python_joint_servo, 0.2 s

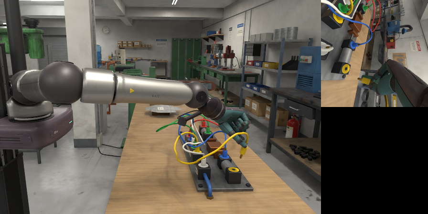R joints 48 82 79 75 -81 27 -51, 774 -56 166, 61 -26 -75, 44 90 5, 0, tips 15 34 125, 16 53 126, 6 44 66, -10 42 59, -22 41 53. Torso joints 769. Base. Camera 540 -810 450, -4 97 -22, 100 4 1
arm.servo_j([0.837, 1.426, 1.386, 1.303, -1.413, 0.465, -0.894])
arm.gripper.move(0.000)
arm.move_thumb(0.015, 0.034, 0.125)
arm.move_index(0.016, 0.053, 0.126)
arm.move_middle(0.006, 0.044, 0.066)
arm.move_ring(-0.010, 0.042, 0.059)
arm.move_little(-0.022, 0.041, 0.053)
torso.move(0.769)
base.move(0.000, 0.000, 0.000)

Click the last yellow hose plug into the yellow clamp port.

arm.servo_j([0.897, 1.573, 1.520, 1.329, -1.330, 0.499, -1.285])
arm.move_thumb(0.015, 0.045, 0.122)
arm.move_index(0.018, 0.045, 0.124)
arm.move_middle(0.006, 0.044, 0.067)
arm.move_ring(-0.011, 0.042, 0.059)
arm.move_little(-0.021, 0.041, 0.053)
torso.move(0.774)
